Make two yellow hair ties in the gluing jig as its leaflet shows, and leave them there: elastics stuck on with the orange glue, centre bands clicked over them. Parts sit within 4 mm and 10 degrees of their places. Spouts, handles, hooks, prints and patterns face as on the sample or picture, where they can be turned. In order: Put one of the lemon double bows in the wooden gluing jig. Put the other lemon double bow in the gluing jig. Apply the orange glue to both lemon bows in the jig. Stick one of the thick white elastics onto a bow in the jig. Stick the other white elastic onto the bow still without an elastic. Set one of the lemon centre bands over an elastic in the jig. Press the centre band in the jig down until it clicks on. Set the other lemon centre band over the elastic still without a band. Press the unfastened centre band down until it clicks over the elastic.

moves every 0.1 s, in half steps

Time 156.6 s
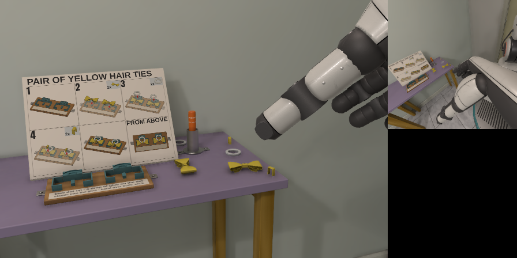C517 R525518331438566544559502581136t521485675i530648677m506649678r482650673l460647646e613430338

R501498502
B504498500
B515493500
R502500506 B529487500
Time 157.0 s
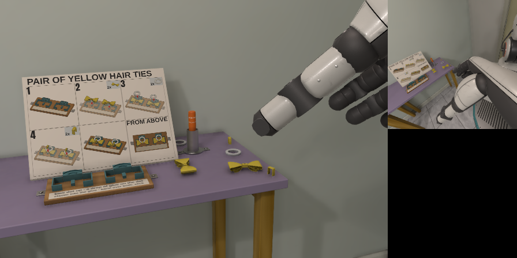C517 R524518333438565544559502581136t521484675i530648677m506649678r482650673l460647646e612430341

B541482500
B548478500
B552476500
B550477500
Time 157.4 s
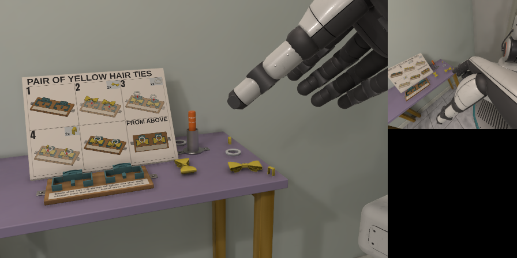C517 R521518359438566544559502581136t521484675i530648677m506649678r482650673l460647646e610430363

B544480500
B532485500
B519492500
hold
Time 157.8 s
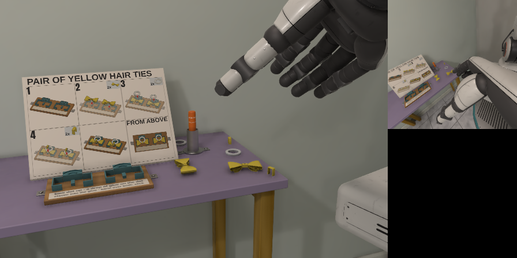C517 R520518373438566543559502581136t521484675i530648677m506649678r482650673l460647646e608430379

hold
hold
hold
hold
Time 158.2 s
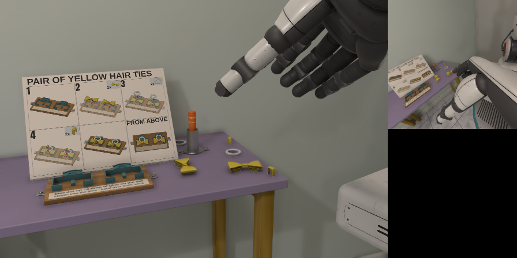C517 R520518372438566544559502581136t521484675i530648677m506649678r482650673l460647646e608430379

hold
Ri498500500m500482499r500493501l500499500
Ri495500500m500444486r500461498l502479508
Ri493500499m502421452r502417467l507436502
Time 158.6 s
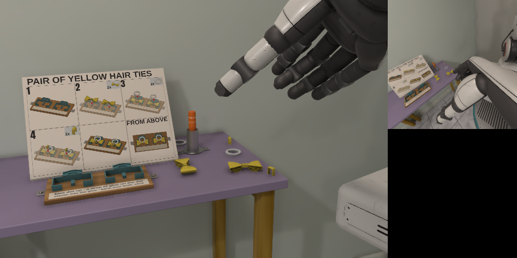C517 R520518372438566544559502581122t521485675i526648677m505608670r482622673l461633652e608430379

Ri494500499m503437433r503419431l510413467
Rm503472446r503455427l507436435
Rr501490462l503476441
Rm500499493r501500491l500500470
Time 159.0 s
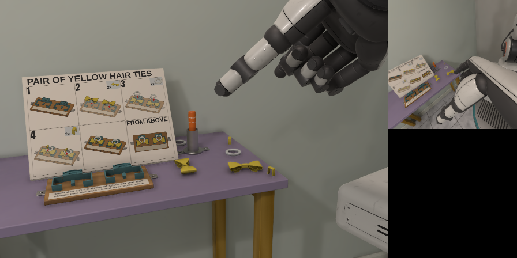C517 R520518372438566544559502581100t521484675i522648676m509562607r486556599l470555589e608430379

Rr500500497l501500495
Rr500501495l501500497
hold
Rl500501498
Rr500500499
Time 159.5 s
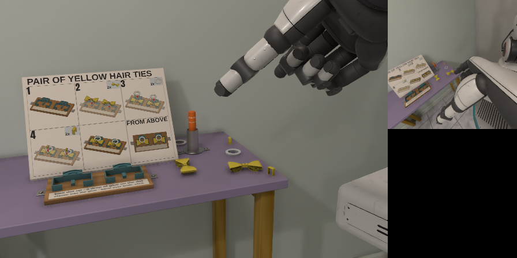C517 R520518372438566544559502581099t521484675i522648676m508561606r486557594l470555585e608430379

hold
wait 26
R489510543487506494500t500503501i500490502
R477522584475512491500t500509501i500484502
R473526601470516488500t500511501i500483501
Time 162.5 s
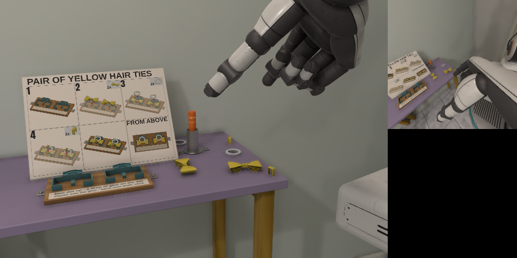C517 R516522383444573539564508576086t522491677i522635678m508561606r486557594l470555585e611430381

R474526598469516486500t500512500i500487500
R474526596471516488500t500512500i500487500
R472530599475516491500t500513500i500486500
R474536596481516490500t500513500i500487500
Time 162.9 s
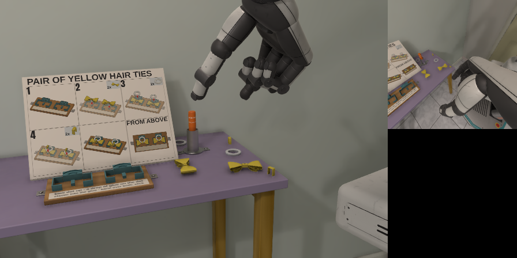C517 R511529403455585529574517565062t522506677i522617678m508561606r486557594l470555585e611430381

R475540594486516493500t500512500i500487500
R477546589493516492500t500511500i500488500
R476552587497514493500t500511500i500488500
R475554585502514495500t500511500i500496500
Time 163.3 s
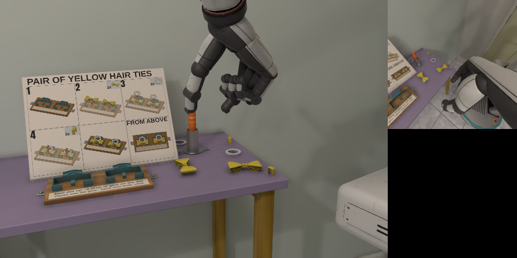C517 R506538420463589528581516557042t522519677i522604678m508561605r486557594l470555585e598431380

R477556584505516496500t500510500i500496500
R478556582505516496500t500510500
R477556582504516494500t500504499i500493499m500501499r500501499l500500499
R477556582504514494500t500501500i499499500m500501500l501500500
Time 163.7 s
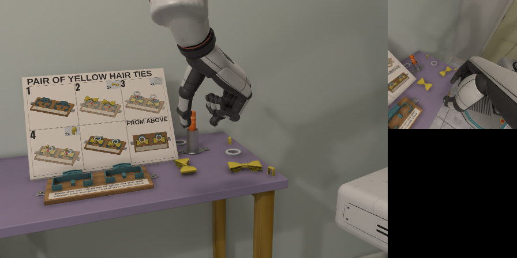C517 R500552440472590534588510546028t522531676i522599678m508562605r486557594l469555584e579436384

R477558582506514493500t500501500i499500500
R478556580507514495500t501511499i501491499m500500498r500500498l501500498
R477556582505516496500t500501500i499500500m500500501r500500501l500500501
R477558584505516496500t500503500i500496500m500500501r500499500l499500500
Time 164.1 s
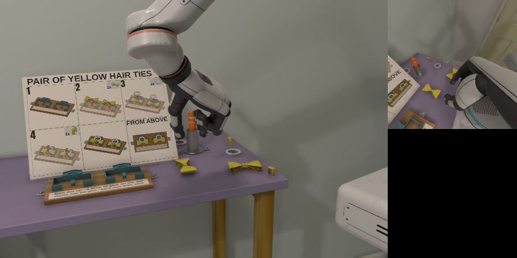C517 R495565459481590540593505535023t522535676i522597678m509562604r486557593l470555584e561445393

R477558582505514496500t499496501i499505501r500500501l500500501
R477556578505514496500
R477558573505512496500
R485564553503508497500
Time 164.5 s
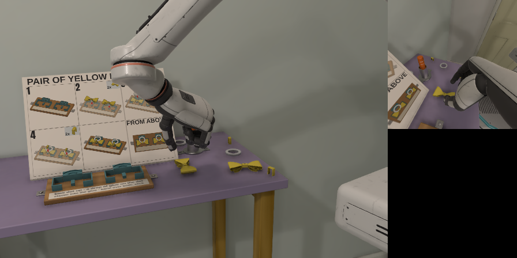C517 R491578475489589543597500526027t521533677i522600678m509562605r486557594l470555585e547460403

R493564531
R501540513
hold
R504498499501500502500
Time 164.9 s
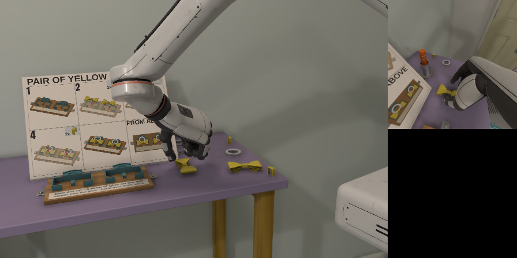C517 R490585478489589544597499525027t521533677i522600678m509562605r486557594l470555585e542467407

R501498497
hold
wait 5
R504496499
hold
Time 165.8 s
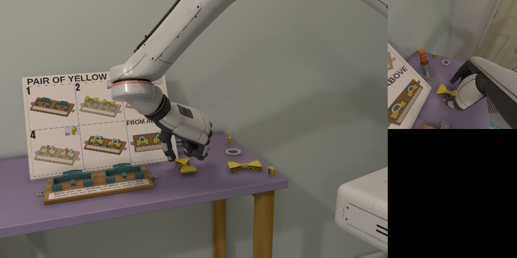C517 R490585478489589544597500525027t521533677i522600678m509562605r486557594l470555585e542467407

R504496499
hold
hold
R503514501t500504500i500496500
R501530504501500502500t500507500i500494500
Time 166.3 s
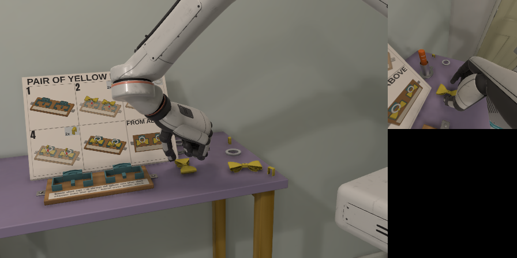C517 R490586478489589544597500525026t521533677i522599678m509562605r486557594l470555585e542467407

R501532504i500494500
R503520501t500505500i500494500
R504510499t500504500i500494500
Rt500504500i500494500
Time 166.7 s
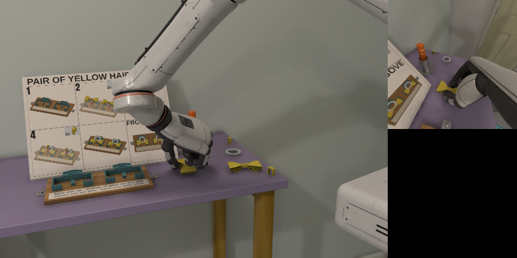C517 R490592478489589544597500525015t522541677i522591679m509562605r486557594l470555585e540470408

R502498499t500504500i500493500
Rt499505500i500493500
Rt499505500i500493500
Rt500505500i501493500
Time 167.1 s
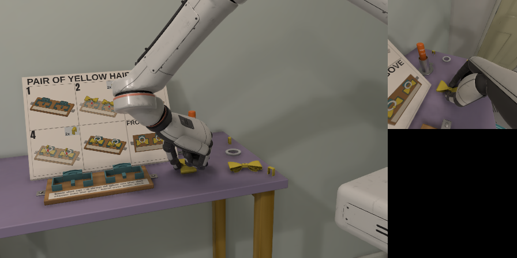C517 R490592478488589544597500525005t521546677i522583679m509562605r486557594l470555585e540470408

Rt500505500i501493500
Rt500505500i501493500
Rt500505500i501494499
Rt501504499i501494498
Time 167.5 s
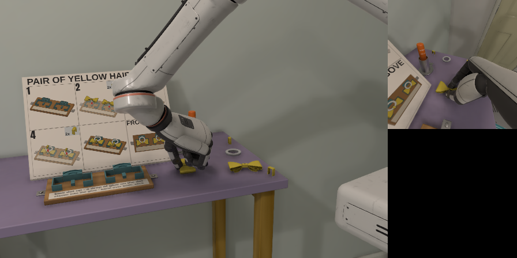C517 R490592478488589544597500525000t521550677i523577679m509562605r486557594l470555585e540470408

Rt501507497i501491496m500500497r500500497l501500497
Rt501511496i502489496m500500495r500500496l501501496
R502494499r500500496
R502472499m500500495r500500496l501501496
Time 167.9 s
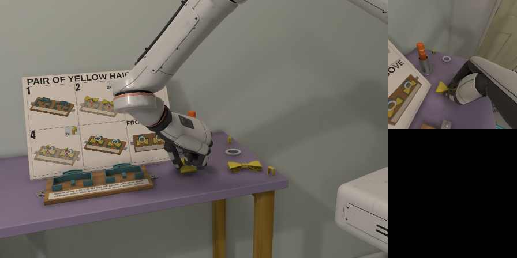C517 R490591478489589544597500525000t521551676i524576679m509562601r486557590l470556581e540470408

R499450498500498500500t501510497m500500496r500500496
R484444493501488502500m500500496r500501496l501501497
R467452487503476501500m500500496r500501496l500501497
R454466482503470501500t502510497m501500496r500501496l500501497
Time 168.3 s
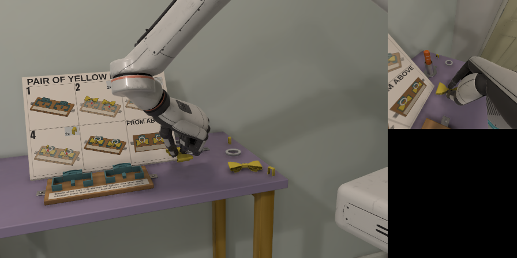C517 R486581477484589544594501534000t521551676i524576679m509562596r486558585l470558577e544464404

R450478481503466501500i501489496m501500496r499501496l500501497
R448482482503464503500t502507498i501492497m500500496r499501497l500501497
R448484482503464503500t502506499i501493498m500501497r499502498
R448482482503464503500t502508498
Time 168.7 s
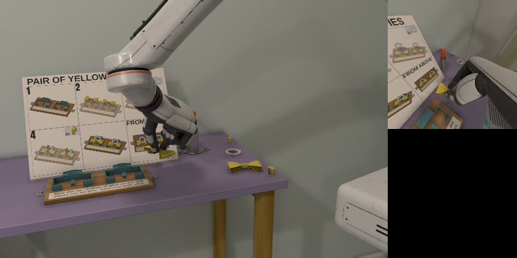C517 R473577473472588540582501557000t521551676i524576678m509562591r486559581l469559573e545460400

R448482482503464501500t502509498i501492498m500501499r500502499
R448482482501464504500t502510497i501490496r500502499
R448484484501464504500t502508498i501491497m500501499
R452488482501464502500t501509497i501490496r500501499
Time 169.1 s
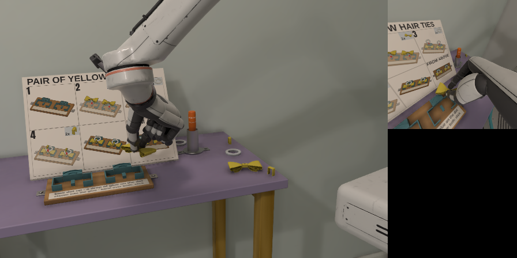C517 R461574469462587532564500577000t521551677i523576678m509564590r486561580l469559573e547458397

R452490482503464501500t502510497
R453492484501464502500
R454494486500464500500t502511497
R454496486500464500500
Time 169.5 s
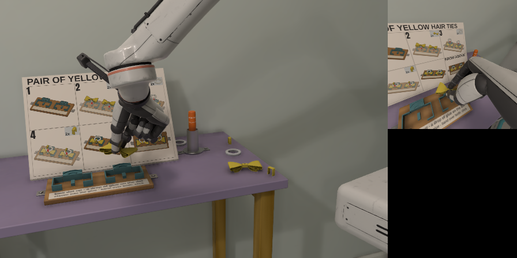C517 R449573465455587521541499591000t521551676i523576678m509564589r486561580l469559573e548457397

R455498485500464500500
R456500487500464500500
R456502487500464500500
R459504488499464498500
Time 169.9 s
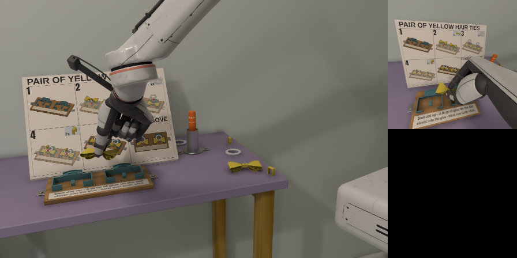C517 R439573461452588509515499599000t521551676i523576678m509564589r486561580l469559573e548457398

R459504488499464498500
R457502489498464501500
R456502487498464501500
R456508487499464498500
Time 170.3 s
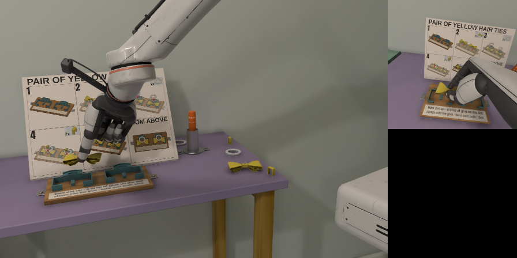C517 R429575457454588495488499599000t521551676i523576678m509564589r486561580l469559573e547459401

R458514491499466498500
R472530494500478500500
R488544498499488503500
R498534501
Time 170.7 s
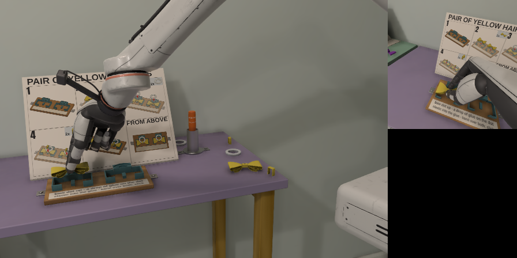C517 R423582455457589487470500595000t521551676i523576678m509564589r486561580l469559573e543465404

hold
R503496501500502500500
Rt501507498i501493498
Rt501505499i500495499m500499501r500500501l500500501
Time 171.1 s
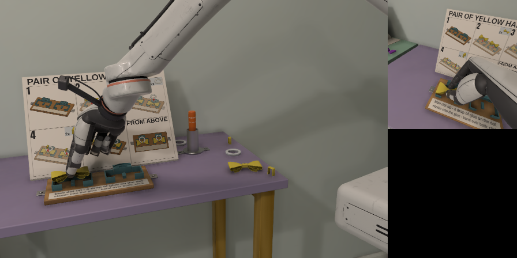C517 R422583455457589487470500595000t521551676i523576678m509564589r486561580l469559573e542466405

Ri501495499m500499503r500499502l501499502
Rm500499504r500499503l501499503
Rr500499502
hold
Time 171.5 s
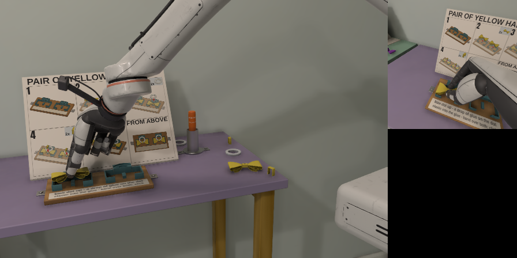C517 R422583455457589487470500596000t521551677i523577679m509563593r486560583l470558576e542466405

Rm500500502r500499501
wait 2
R506498498503504503500
R508498499509512505500
R507500497510514505500i501494498l500500501
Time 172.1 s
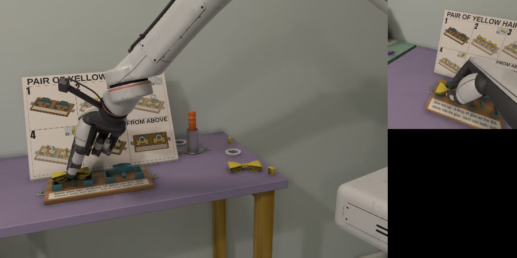C517 R423583455455589491474497597000t521551677i523577679m509563595r486559584l470558576e542465403

R503502497
R504508499503502501500t502506498i501493497m500500499r499500499l501500500
R503510501t501505498i500495498
R502510499r499500500
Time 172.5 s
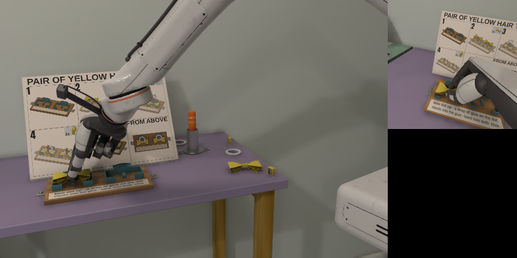C517 R423585455453588495478494597000t522551677i523576678m509563594r486559584l470558576e541467402

R502508499t501505499
R504508499m500500501r500500501
R504510499
R504508499
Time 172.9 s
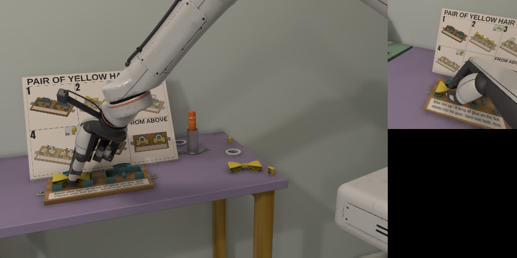C517 R423587455453588495478494597000t522551677i523577678m509563595r486559584l470558576e540468403

R502496499t501507498i501494498r500501500
R502496499m500500498r500501499l500500499
Rr500501498
Ri501493498m500500498
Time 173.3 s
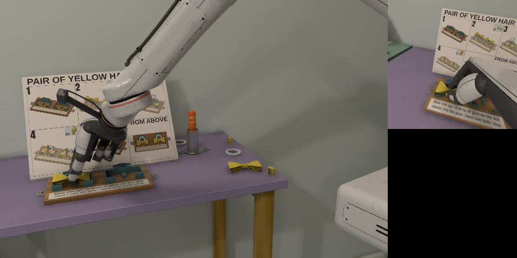C517 R423587455453588495478494597000t522551677i523577678m509563594r486560583l469558575e540468403

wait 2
Rt501505499i501495499
R504498499t500501500i500499500
Rt500499500i500501500
Rt500499500i500501500
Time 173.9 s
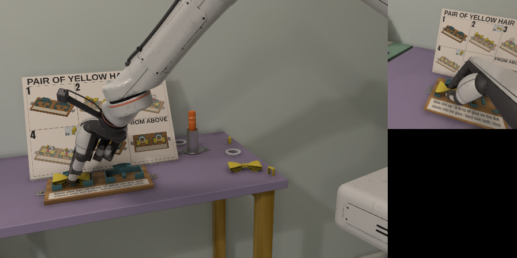C517 R423587455453588495478494597000t522550677i523578679m509563593r486560583l469558575e540467403

Rt500498500i500502500
Rt500497500i500502500
Rt500496500i499504499
Ri499506499m500500503r500499502l500499502
Rt500501500m500498504
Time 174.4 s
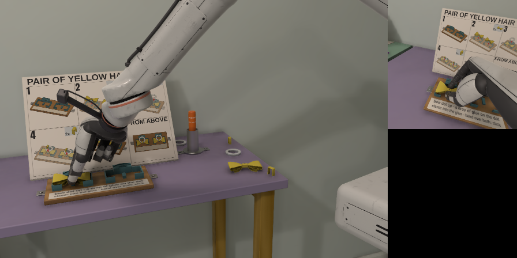C517 R423587455453588495478494597005t522546677i523580678m509563594r486559583l469557575e540467402

Ri499506501m500498504r500499503
R502496499m500500503r500500503l501500502
R504492499i499506501r500500503l501500502
R504484499
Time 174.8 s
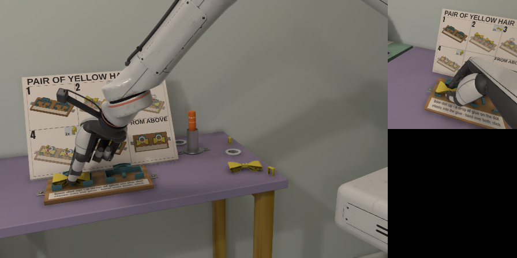C517 R423586455453588495478494597004t522548677i522584678m510562598r486559587l469557578e541467402

R504472499i499505501
R501464497i500500501m499499501r500499501l500499502
R501474497i500498500m499500503r500500503l500500502
Rr500500503l500500502
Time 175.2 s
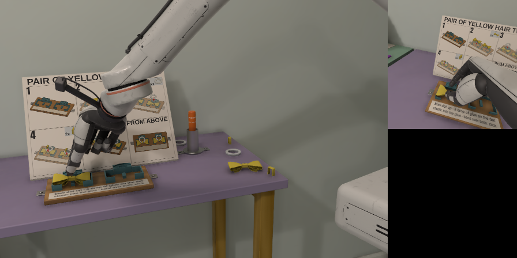C517 R423581455453588495478494597005t522548677i522587679m509562600r486558589l469556580e543464401

Ri500498499m500500503r500500503l501500502
Rm500500503r500500503l501500502
R503496497m500500503r500499502l501500502
R504500483m500500503r500499502l500500502
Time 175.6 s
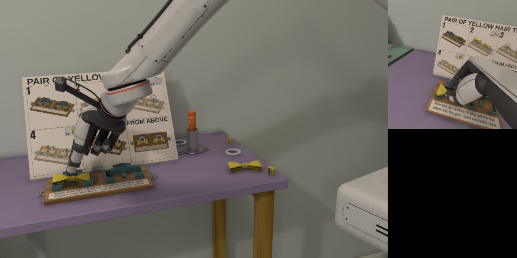C517 R423581454453588495478494597004t522548677i522585678m509562604r486558593l470556583e543464401

R503504471l500499502
R502508473
R502510484
R505512496
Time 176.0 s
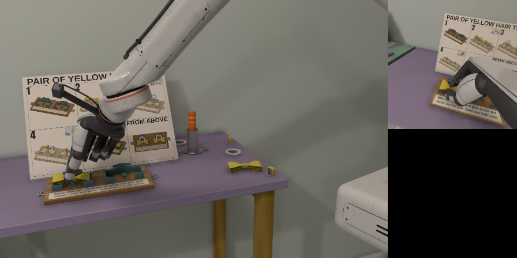C517 R423583450453588495478494597004t522548677i522585678m509562606r486557594l469555585e542464399

R504508499
R508504499
R511500496
R509494496
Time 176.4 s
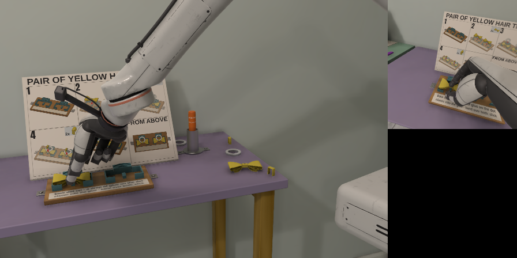C517 R425584449453588495478494597004t522548677i522585678m509562606r486557594l469555585e542464399

R504486499
R502474499
R503468501
R502478499
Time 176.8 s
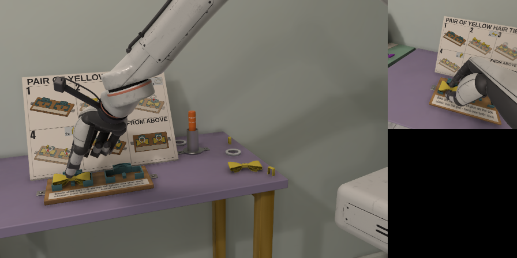C517 R425580449453588495478494597004t522548677i522585678m509562606r486557594l469555585e544462399

hold
R502498499
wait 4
R503496501
hold
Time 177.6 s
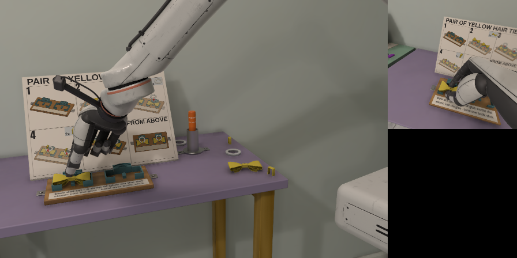C517 R425579449453588495478494597004t522548677i522585678m509562606r486557594l469555585e544462399

hold
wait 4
R513510506
R523520510
R521522509
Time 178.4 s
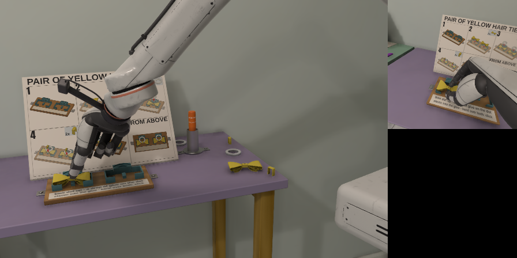C517 R426581450454588495478494597004t522548677i522585678m509562606r486557594l469555585e544462400

R510516503
R504514500
R504512499
hold
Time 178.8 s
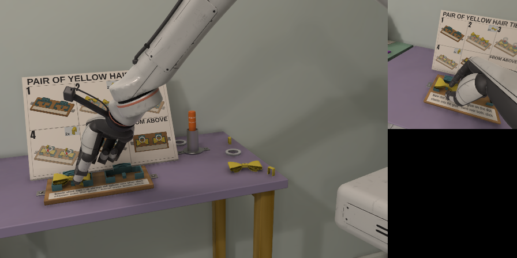C517 R428585451453588495477494597004t522548677i522585678m509562606r486557594l469555585e543463400

R507502497
hold
R507502497
hold
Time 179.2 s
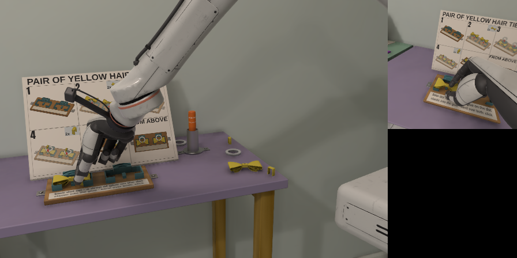C517 R428585451453588495478493597004t522548677i522585678m509562606r486557594l469555585e543463400

R506502498
hold
hold
R504494499
